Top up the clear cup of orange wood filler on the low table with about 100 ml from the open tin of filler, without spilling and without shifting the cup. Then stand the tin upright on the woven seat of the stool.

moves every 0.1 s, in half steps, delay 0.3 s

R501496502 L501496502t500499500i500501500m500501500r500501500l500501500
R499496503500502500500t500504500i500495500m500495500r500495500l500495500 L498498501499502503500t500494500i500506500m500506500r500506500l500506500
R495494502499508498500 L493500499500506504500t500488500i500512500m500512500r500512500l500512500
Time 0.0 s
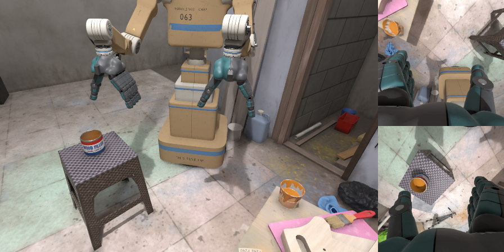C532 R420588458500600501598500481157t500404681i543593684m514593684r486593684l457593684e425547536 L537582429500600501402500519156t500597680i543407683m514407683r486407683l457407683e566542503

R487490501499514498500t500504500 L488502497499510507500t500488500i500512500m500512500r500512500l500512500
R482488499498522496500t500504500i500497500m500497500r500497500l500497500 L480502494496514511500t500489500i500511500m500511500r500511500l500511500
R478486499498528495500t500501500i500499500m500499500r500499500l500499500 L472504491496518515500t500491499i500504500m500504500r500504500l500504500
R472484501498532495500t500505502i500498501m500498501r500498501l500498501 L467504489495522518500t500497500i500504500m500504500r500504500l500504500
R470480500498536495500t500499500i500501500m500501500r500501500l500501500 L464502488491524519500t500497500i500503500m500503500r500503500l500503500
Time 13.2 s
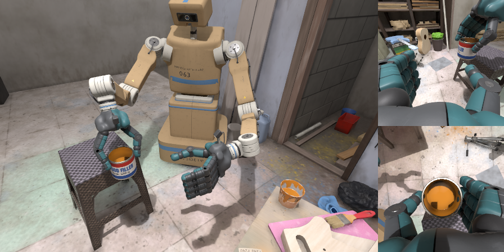C532 R440624401520591463412500453088t500443680i543556684m514556684r486556684l457556684e425600499 L497625385407518467467500594128t500579680i543425684m514425684r486425684l457425684e580619487

R593496457498510501500 L468502492
R590496467 L455504487
R583496479 L460502489
R568494492496502500500 L473500494
R557494501 L486496498
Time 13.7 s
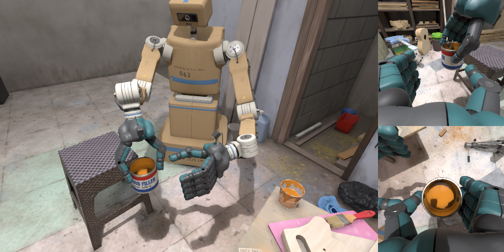C532 R467625385515591462407500463088t500443680i543556684m514556684r486556684l457556684e450587489 L493626384407517468467500594128t500579680i543425684m514425684r486425684l457425684e575617485

R540496506 L494496501500500500500
R528496509
R517494508
hold
hold
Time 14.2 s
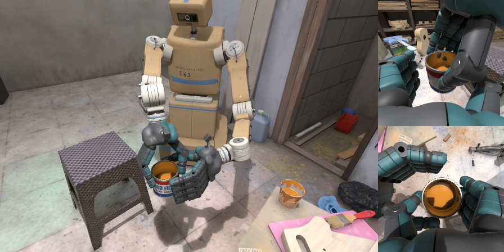C532 R483625382514591460407499464088t500443680i543556684m514556684r486556684l457556684e458584488 L488627382407517468467500594128t500579680i543425684m514425684r486425684l457425684e572616484

hold
L496494506t500495500i500505500m500505500r500505500l500505500
L493492505t500492500i500507500m500507500r500507500l500507500
Lt500488500i500512500m500512500r500512500l500512500
L497494503t500488500i500512500m500512500r500512500l500512500
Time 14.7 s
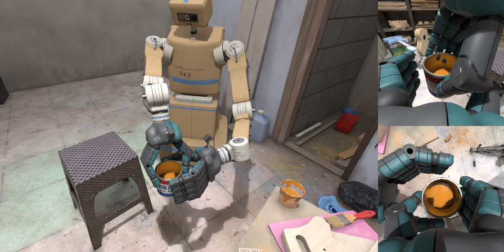C532 R485625383515591460407499464088t500443680i543556684m514556684r486556684l457556684e459585488 L488627382407517468467500594128t500579680i543425684m514425684r486425684l457425684e571616484

Lt500488500i500512500m500512500r500512500l500512500
Lt500488500i500512500m500512500r500512500l500512500
L500496504499498498500t500488500i500512500m500512500r500512500l500512500
Lt500489500i500505500m500505500r500505500l500505500
Lt500501500i500505500m500499500r500499500l500500499
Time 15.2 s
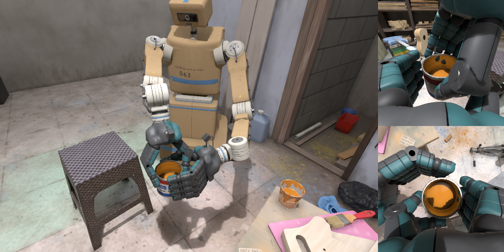C532 R485625383515591460407499464088t500443680i543556684m514556684r486556684l457556684e459585488 L487627382407517468467500594099t500565680i543440684m514440684r486440684l457440684e571616484

Ll500499500
hold
hold
Li500505500
hold
hold
Lt500495500i500502500m500502500r500502500l500502500
Lt500490500i500504500m500504500r500504500l500504500
Lt500485500i500506500m500506500r500506500l500506500
Lt500487500
Lt500487500i500507500m500507500r500507500l500507500
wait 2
R500496504t500507500i500497500m500497500r500497500l500497500
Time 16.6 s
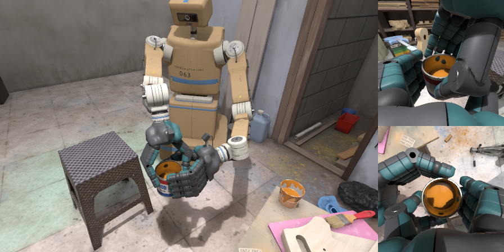C532 R485625383515591460407499464088t500443680i543556684m514556684r486556684l457556684e459585488 L487627382407518467466500594089t500560680i543446684m514445684r486446684l457446684e571617484

Rt500499500i500499500m500499500r500499500l500499500
Ri500501500m500501500r500501500l500501500
Rt500499500i500502500m500502500r500502500l500502500
Rt500499500i500503500m500503500r500503500l500503500
Rt500498500i500503500m500503500r500503500l500503500 L499492503
R499496507t500492500i500505500m500505500r500507500l500504500
Ri500503500m500503500r500505500
Rt500495500r500503500
Rr500501500
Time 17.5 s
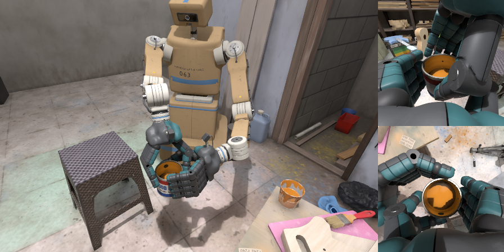C532 R485625383515590460407499464095t500439680i543560684m514560684r486560684l457560684e459585488 L487627382407518467466500594089t500560680i543446684m514446684r486446684l457446684e571617484

R497490508t500494500i500505500m500505500r500505500l500505500
R495476513t500490500i500510500m500510500r500510500l500510500
R494456520t500490500
R491440528
R488430532 L506494504
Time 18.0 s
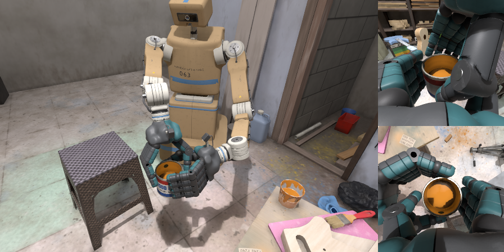C532 R485624383515590460407499464105t500433680i543564684m514564684r486564684l457564684e459585488 L487627382407518467466500594089t500560680i543446684m514446684r486446684l457446684e571617484

R487424534 L519494505
R484420529501494502500 L540496506500496500500
R482416514500484504500 L560494508500494500500
R480414500500474504500 L582494508500492500500
R476414491499468507500 L598494509500490500500
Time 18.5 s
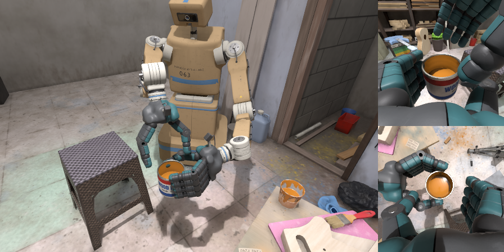C532 R482605391515590459407499463121t500425681i543572684m514572684r486572684l457572684e455585488 L491627382408518466466500594089t500560680i543446684m514446684r486446684l457446684e575618485

R475414489496466506500 L605496510500490500500
R474410492493466505500 L610496511498490501500
R474406496493466503500 L609494509499490503500
R474400501490464502500 L609496509501490502500
R476406504490468502500 L607494510500490500500
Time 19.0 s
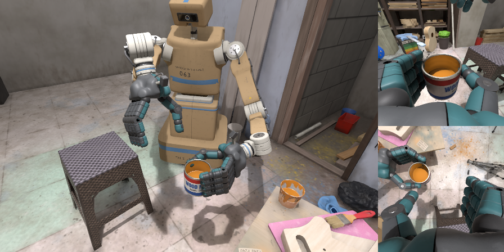C532 R477585389520590462420493441121t500425681i543572684m514572684r486572684l457572684e451570484 L515627384411518459458500591089t500560680i543446684m514446684r486446684l457446684e590621492

R479418507491474500500 L609494509500490500500
R486436508493480499500 L607494510498490501500
R489452509493486499500 L609496509498490501500
R493470510496492500500 L609494509499490498500
L608492507500490496500
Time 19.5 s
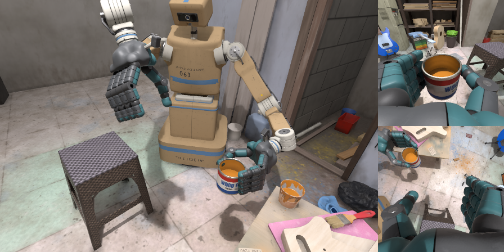C532 R471562388530588463441487420121t500425681i543572684m514572684r486572684l457572684e445548483 L545627386415518450449500586089t500560680i543446684m514446684r486446684l457446684e611618500

R498496505 L606490508499490494500
L609490509498490490500
L607488510496490486500
L607486510496488482500
L607484510497488477500
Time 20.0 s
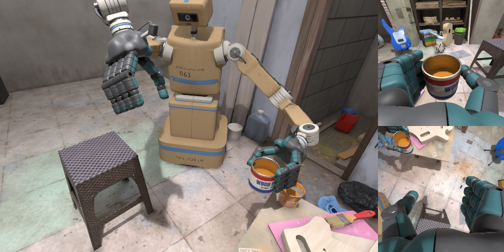C532 R470557389532587463445485418121t500425681i543572684m514572684r486572684l457572684e444542484 L575627387421521442441503581089t500560680i543446684m514446684r486446684l457446684e627609508

L606482508494490472500
L597482507494492467500
L580482508495492465500
L558488507495494463500
L537498505494496461500
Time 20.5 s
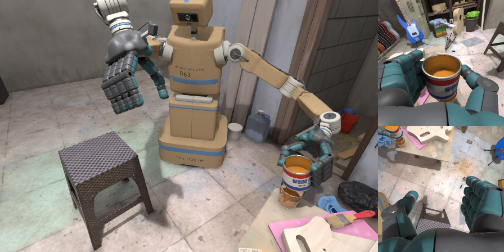C532 R470557389532587463445485418121t500425681i543572684m514572684r486572684l457572684e444542484 L604624388433533434436519575089t500560680i543446684m514446684r486446684l457446684e641595515

L519510505495498463500
L507516506496498467500
L498514505497498473500
L495504504497500479500
L497498503498500486500
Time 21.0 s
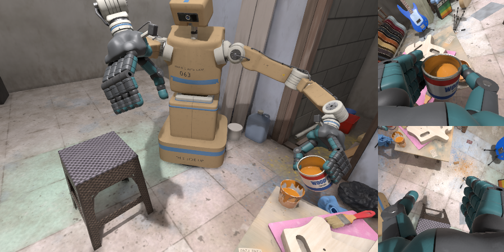C532 R470557389532587463445485418121t500425681i543572684m514572684r486572684l457572684e444542484 L616626389450550430444543571089t500560680i543446684m514446684r486446684l457446684e647585519

hold
hold
hold
L500494504
hold
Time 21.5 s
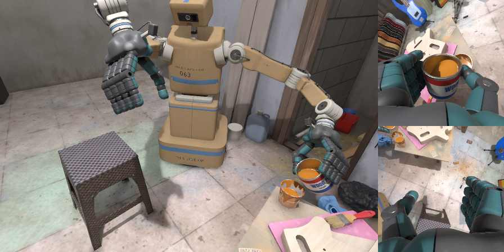C532 R470557389532587463445485418121t500425681i543572684m514572684r486572684l457572684e444542484 L616629389457556429450551570089t500560680i543446684m514446684r486446684l457446684e647585520

hold
hold
hold
hold
hold
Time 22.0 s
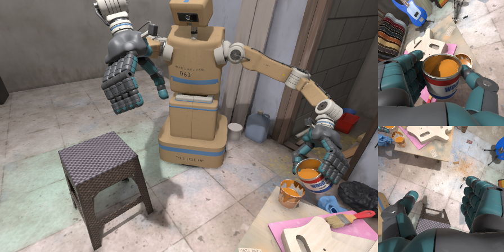C532 R470557389532587463445485418121t500425681i543572684m514572684r486572684l457572684e444543484 L616629389457556429450551570089t500560680i543446684m514446684r486446684l457446684e647585520

hold
hold
hold
hold
hold
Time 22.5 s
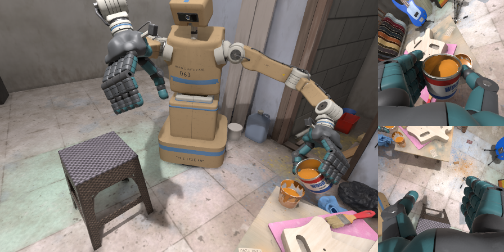C532 R470557389532587463445485418121t500425681i543572684m514572684r486572684l457572684e444543484 L616629389457556429450551570089t500560680i543446684m514446684r486446684l457446684e647585520

hold
hold
hold
hold
hold
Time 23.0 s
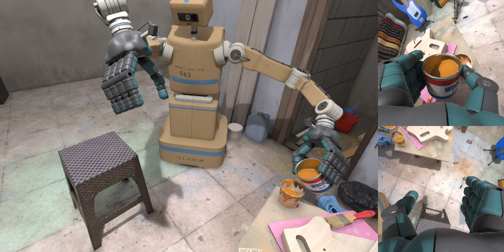C532 R470557389532587463445485418121t500425681i543572684m514572684r486572684l457572684e444542484 L616629389457556429450551570089t500560680i543446684m514446684r486446684l457446684e647585520

hold
hold
hold
hold
hold
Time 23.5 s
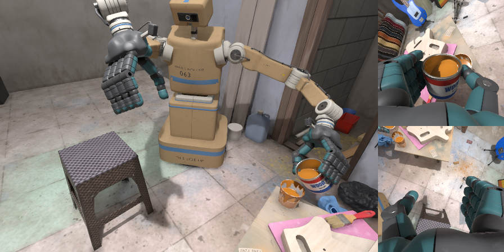C532 R470557389532587463445485418121t500425681i543572684m514572684r486572684l457572684e444542484 L616629389457556429450551570089t500560680i543446684m514446684r486446684l457446684e647585520

hold
L500496500498500490500
L501500497496500482500
L499500498496500480500
L497500499497498479500
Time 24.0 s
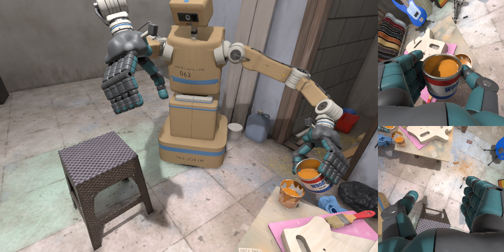C532 R470557389532587463445485418121t500425681i543572684m514572684r486572684l457572684e444542484 L616629389459557429452553570089t500560680i543446684m514446684r486446684l457446684e647585520

L496500502498498477500
L495498502498500477500
L493496503497500477500
L493494503497500479500
L495494504497500484500
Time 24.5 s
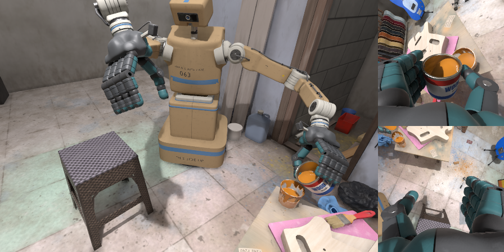C532 R470557389532587463445485418121t500425681i543572684m514572684r486572684l457572684e444542484 L615631388471562427463563569089t500560680i543446684m514446684r486446684l457446684e646587519

L497492503499500492500
L499492503500500496500
L497490503498500496500
L498492505498500496500
L500492504500500496500
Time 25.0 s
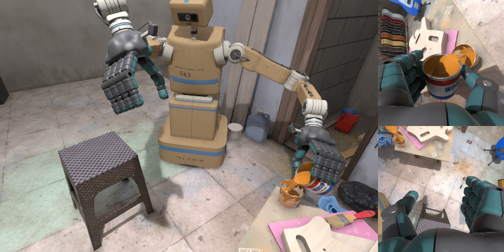C532 R470557389532587463445485418121t500425681i543572684m514572684r486572684l457572684e444542484 L614632388478564426471568568089t500561680i543446684m514446684r486446684l457446684e646588519

L499492503499500494500
hold
L499492503498500496500
L500490504499500494500
L498490505
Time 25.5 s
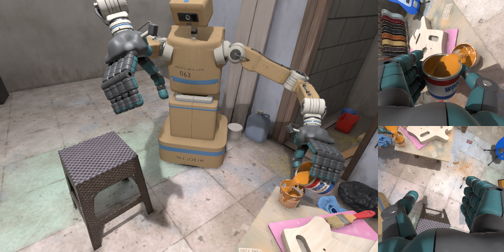C532 R470557389532587463445485418121t500425681i543572684m514572684r486572684l457572684e444542484 L614631388481565426474569567089t500561680i543446684m514446684r486446684l457446684e646588519

L497490503498500496500
L499492503498500495500
L499492503499500494500
hold
L497492503500500496500
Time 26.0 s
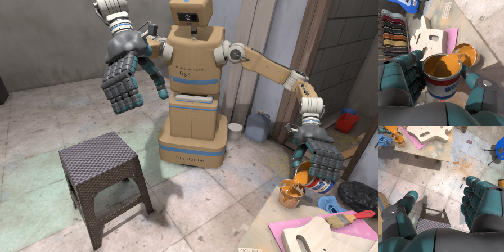C532 R470557389532587463445485418121t500425681i543572684m514572684r486572684l457572684e444542484 L613631388483565426476571567089t500561680i543446684m514446684r486446684l457446684e646588518

hold
L497490503498500495500
L500490504498500495500
L500492504500498496500
L499494503500498496500
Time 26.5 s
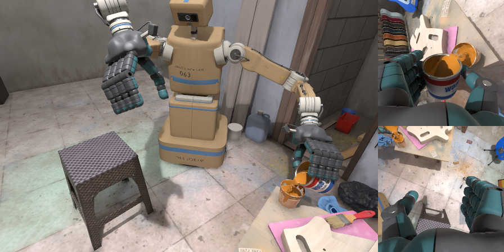C532 R470557389532587463445485418121t500425681i543572684m514572684r486572684l457572684e444542484 L613630388485565426479571567089t500561680i543446684m514446684r486446684l457446684e645589518

L497492503498500495500
hold
L499490503500500496500
L499492503499500494500
L497492503
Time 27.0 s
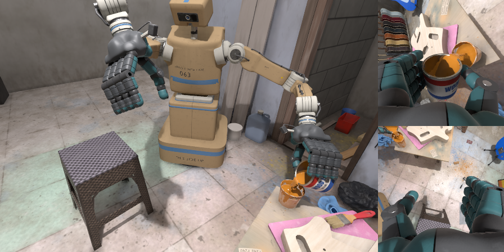C532 R470557389532587463445485418121t500425681i543572684m514572684r486572684l457572684e444542484 L613630388489565425482573566089t500561680i543446684m514446684r486446684l457446684e645590518

L499492503498500496500
L499492503
L499494503501500497500
L500494504501500497500
hold
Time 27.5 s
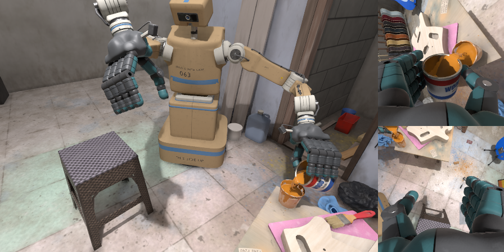C532 R470557389532587463445485418121t500425681i543572684m514572684r486572684l457572684e444542484 L612629388491565425485574566089t500561680i543446684m514446684r486446684l457446684e644590517

hold
L503498503500500509500
L510502502501500522500
L514504502503500531500
L514502502503500536500
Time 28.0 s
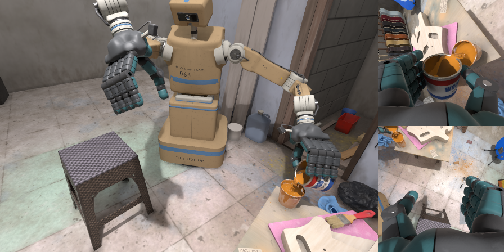C532 R470557389532587463445485418121t500425681i543572684m514572684r486572684l457572684e444542484 L612630388490566425484573566089t500561680i543446684m514446684r486446684l457446684e644590518

L514498502504500538500
L513490501503500536500
L511486500502500530500
L507486501501500522500
L502490504500500511500
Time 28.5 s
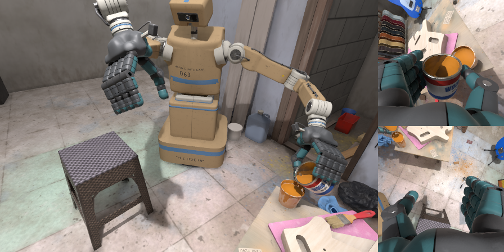C532 R470557389532587463445485418121t500425681i543572684m514572684r486572684l457572684e444542484 L616631388469561428461561569089t500561680i543446684m514446684r486446684l457446684e646586519

hold
hold
hold
hold
hold
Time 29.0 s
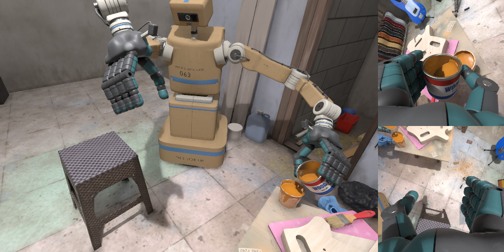C532 R470557389532587463445485418121t500425681i543572684m514572684r486572684l457572684e444542484 L616630388462558428455557569089t500560680i543446684m514446684r486446684l457446684e647586519

L500492504
hold
hold
hold
hold
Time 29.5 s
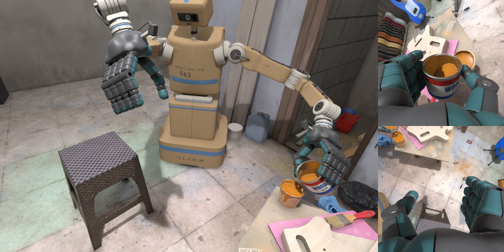C532 R470557389532587463445485418121t500425681i543572684m514572684r486572684l457572684e444542484 L616630388462558428455557569089t500560680i543446684m514446684r486446684l457446684e647586519

hold
L499492503
hold
hold
hold
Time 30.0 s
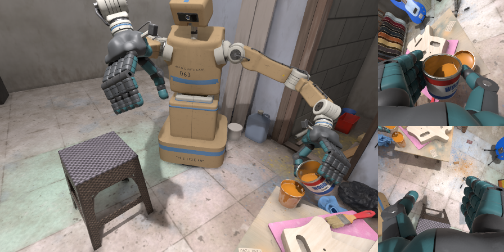C532 R470557389532587463445485418121t500425681i543572684m514572684r486572684l457572684e444542484 L616630388462558428455557569089t500560680i543446684m514446684r486446684l457446684e647586519

hold
hold
hold
hold
hold
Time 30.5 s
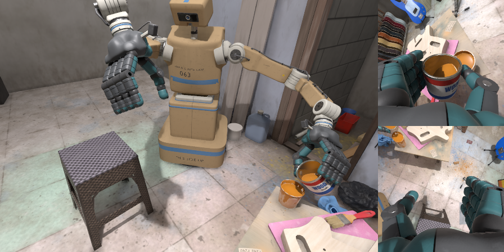C532 R470557389532587463445485418121t500425681i543572684m514572684r486572684l457572684e444542484 L616630388462558428455557569089t500560680i543446684m514446684r486446684l457446684e647586519

hold
hold
hold
hold
hold
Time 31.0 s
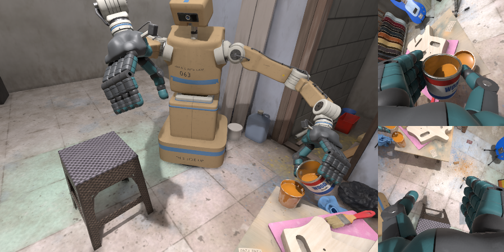C532 R470557389532587463445485418121t500425681i543572684m514572684r486572684l457572684e444542484 L616630388462558428455557569089t500560680i543446684m514446684r486446684l457446684e647586519

hold
hold
hold
hold
hold
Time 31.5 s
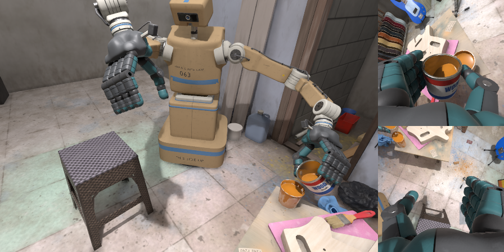C532 R470557389532587463445485418121t500425681i543572684m514572684r486572684l457572684e444542484 L616630388462558428455557569089t500560680i543446684m514446684r486446684l457446684e647586519

hold
hold
hold
hold
hold
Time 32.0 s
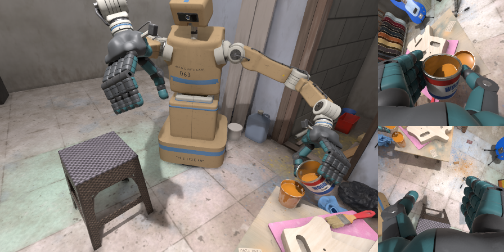C532 R470557389532587463445485418121t500425681i543572684m514572684r486572684l457572684e444542484 L616630388462558428455557569089t500560680i543446684m514446684r486446684l457446684e647586519

hold
hold
hold
hold
hold
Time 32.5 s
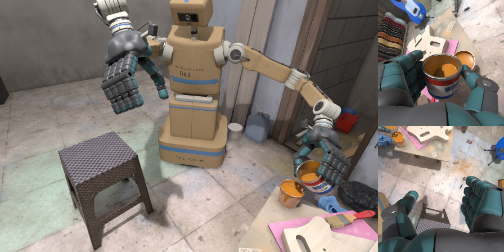C532 R470557389532587463445485418121t500425681i543572684m514572684r486572684l457572684e444542484 L616630388462558428455557569089t500560680i543446684m514446684r486446684l457446684e647586519

hold
hold
hold
hold
hold
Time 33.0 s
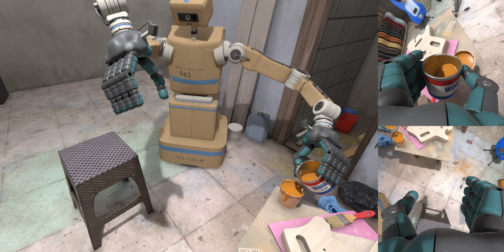C532 R470557389532587463445485418121t500425681i543572684m514572684r486572684l457572684e444542484 L616630388462558428455557569089t500560680i543446684m514446684r486446684l457446684e647586519

hold
hold
hold
hold
hold
